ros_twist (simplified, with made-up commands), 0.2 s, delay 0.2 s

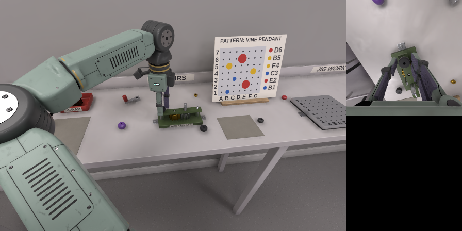R 719 39 70, 0 0 -100, 98 -18 0, 35. Camera 240 -1 446, 76 0 -66, -1 -100 0

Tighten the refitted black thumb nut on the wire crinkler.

twist: {linear: {x: 0.000, y: 0.000, z: 0.000}, angular: {x: 0.00, y: 0.00, z: 0.00}}
gripper: {position: 0.000}
